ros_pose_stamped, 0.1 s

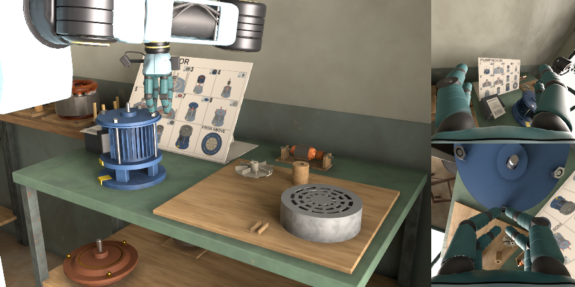R 428 -67 194, 0 0 -100, 89 46 0, 7, tips 19 -11 131, 19 11 131, -19 12 131, -19 -12 131. L 412 367 404, 80 -60 -7, -55 -77 31, 112, tips 19 66 131, 19 -66 131, -19 -66 131, -19 66 131. Base. Camera -441 -784 472, 80 51 -32, 54 -84 -1
right_pose: {position: {x: 0.4278, y: -0.0673, z: 0.1938}, orientation: {x: -0.521, y: -0.854, z: 0.000, w: 0.001}}
right_gripper: {position: 0.0066}
right_thumb: {thumb_x: 0.0190, thumb_y: -0.0113, thumb_z: 0.1311}
right_index: {index_x: 0.0186, index_y: 0.0115, index_z: 0.1312}
right_middle: {middle_x: -0.0186, middle_y: 0.0115, middle_z: 0.1311}
right_ring: {ring_x: -0.0186, ring_y: -0.0115, ring_z: 0.1312}
left_pose: {position: {x: 0.4119, y: 0.3665, z: 0.4037}, orientation: {x: 0.722, y: -0.118, z: 0.603, w: 0.317}}
left_gripper: {position: 0.1117}
left_thumb: {thumb_x: 0.0186, thumb_y: 0.0661, thumb_z: 0.1310}
left_index: {index_x: 0.0186, index_y: -0.0661, index_z: 0.1310}
left_middle: {middle_x: -0.0186, middle_y: -0.0661, middle_z: 0.1310}
left_ring: {ring_x: -0.0186, ring_y: 0.0662, ring_z: 0.1310}
base: {forward: 0.0000, left: 0.0000, turn_left: 0.000}

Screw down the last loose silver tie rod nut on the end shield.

right_pose: {position: {x: 0.4311, y: -0.0651, z: 0.1911}, orientation: {x: -0.405, y: -0.914, z: 0.001, w: 0.002}}
right_gripper: {position: 0.0071}
right_thumb: {thumb_x: 0.0190, thumb_y: -0.0115, thumb_z: 0.1311}
right_index: {index_x: 0.0186, index_y: 0.0120, index_z: 0.1314}
right_middle: {middle_x: -0.0186, middle_y: 0.0115, middle_z: 0.1316}
right_ring: {ring_x: -0.0186, ring_y: -0.0115, ring_z: 0.1314}
left_pose: {position: {x: 0.4118, y: 0.3665, z: 0.4036}, orientation: {x: 0.722, y: -0.119, z: 0.603, w: 0.316}}
